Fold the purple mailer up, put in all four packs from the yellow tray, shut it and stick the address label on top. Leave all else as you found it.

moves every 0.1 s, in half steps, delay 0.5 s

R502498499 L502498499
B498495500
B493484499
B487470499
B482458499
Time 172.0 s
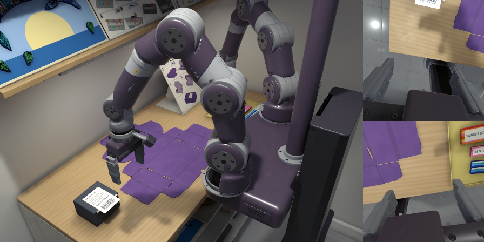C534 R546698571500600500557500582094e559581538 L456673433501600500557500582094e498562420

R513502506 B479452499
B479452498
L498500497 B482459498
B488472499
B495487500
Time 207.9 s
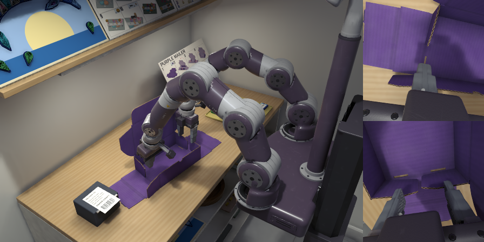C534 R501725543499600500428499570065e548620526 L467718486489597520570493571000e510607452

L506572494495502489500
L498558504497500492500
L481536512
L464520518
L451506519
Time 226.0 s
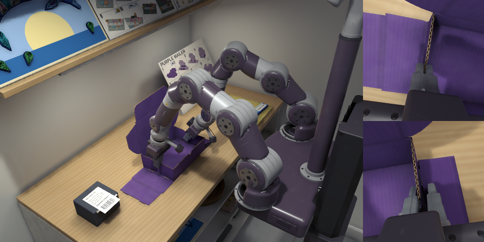C534 R501735556457582538558492581017e544622527 L469732504488599509558499582002e507620470

R498502504500500500500 L498502504
hold
R497502502
R502504499496500500510
hold
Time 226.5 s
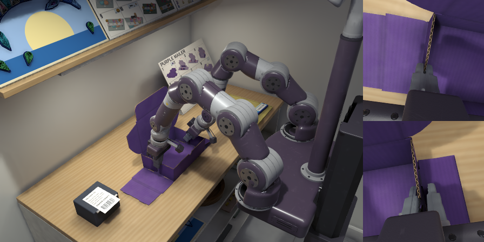C534 R501735557457581539558492581015e544623528 L470732504488599508558500582002e507621470

R503496501500500500492
R503494501
hold
hold
hold
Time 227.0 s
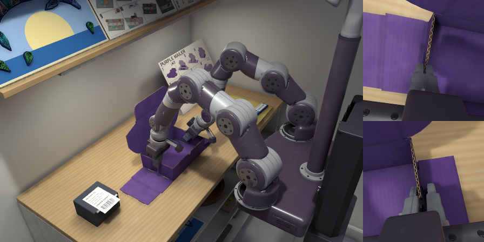C534 R501735557458582539558491581024e544623527 L469732505488599509558500582002e508620470

R503500501500500500540
R503500501500500500540
R500500500500500500537
R500500500
hold
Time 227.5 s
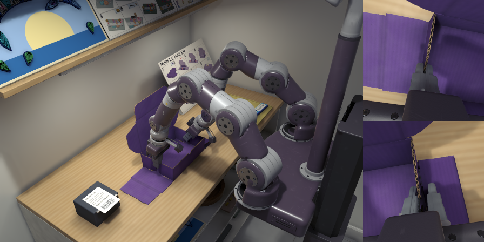C534 R501735557458581540558491581017e544622527 L469732505488599509558500582002e508620470

hold
R502500499492500503500
R502500499475498502500
R503500498461496501500
R504494500464498495500
